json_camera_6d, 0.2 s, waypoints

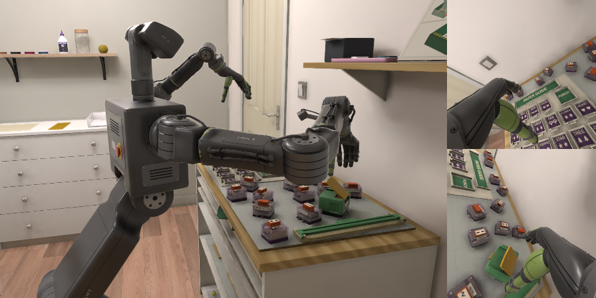R 350 58 1078, 1 97 24, 56 -20 80, 96, tips 15 -12 123, 21 106 124, 4 106 125, -13 107 122, -28 104 102. L 54 -215 1471, 8 96 26, -94 16 -29, 96, tips 15 12 123, 21 -106 124, 4 -106 125, -13 -107 122, -28 -104 102. Base. Camera 1339, -1 -97 -24
{"right": {"position": [0.350, 0.058, 1.078], "rotation": [-0.829, -0.129, 0.544, 0.559, -0.201, 0.804], "gripper": 0.096, "thumb": [0.015, -0.012, 0.123], "index": [0.021, 0.106, 0.124], "middle": [0.004, 0.106, 0.125], "ring": [-0.013, 0.107, 0.122], "little": [-0.028, 0.104, 0.102]}, "left": {"position": [0.054, -0.215, 1.471], "rotation": [0.320, 0.226, -0.920, -0.944, 0.156, -0.290], "gripper": 0.096, "thumb": [0.015, 0.012, 0.123], "index": [0.021, -0.106, 0.124], "middle": [0.004, -0.106, 0.125], "ring": [-0.013, -0.107, 0.122], "little": [-0.028, -0.104, 0.102]}, "base": [0.000, 0.000, 0.000]}

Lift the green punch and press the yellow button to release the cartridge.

{"right": {"position": [0.351, 0.094, 1.089], "rotation": [-0.832, -0.127, 0.540, 0.555, -0.205, 0.807], "gripper": 0.096, "thumb": [0.015, -0.012, 0.123], "index": [0.021, 0.106, 0.124], "middle": [0.004, 0.106, 0.125], "ring": [-0.013, 0.107, 0.122], "little": [-0.028, 0.104, 0.102]}, "left": {"position": [0.047, -0.207, 1.442], "rotation": [0.171, 0.235, -0.957, -0.976, 0.173, -0.132], "gripper": 0.096, "thumb": [0.015, 0.012, 0.123], "index": [0.021, -0.106, 0.124], "middle": [0.004, -0.106, 0.125], "ring": [-0.013, -0.107, 0.122], "little": [-0.028, -0.104, 0.102]}, "base": [0.000, 0.000, 0.000]}
